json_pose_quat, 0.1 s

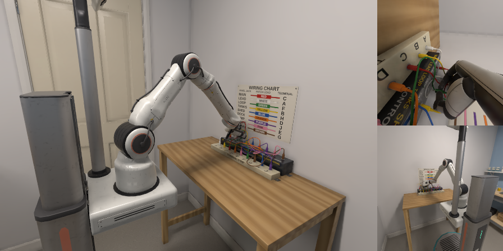R 824 204 107, 83 -8 -55, 10 99 1, 0, tips 24 51 155, 26 78 157, 9 64 91, -14 60 81, -31 59 73. Base. Camera -81 -642 472, 48 84 -24, 87 -50 1
{"arm": {"position": [0.824, 0.204, 0.107], "rotation": [0.472, 0.048, 0.880, -0.019], "gripper": 0.000, "thumb": [0.024, 0.051, 0.155], "index": [0.026, 0.078, 0.157], "middle": [0.009, 0.064, 0.091], "ring": [-0.014, 0.060, 0.081], "little": [-0.031, 0.059, 0.073]}, "base": [0.000, 0.000, 0.000]}

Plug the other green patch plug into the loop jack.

{"arm": {"position": [0.822, 0.205, 0.104], "thumb": [0.025, 0.057, 0.153], "index": [0.027, 0.073, 0.155], "middle": [0.009, 0.064, 0.092], "ring": [-0.015, 0.060, 0.081], "little": [-0.030, 0.059, 0.073]}}
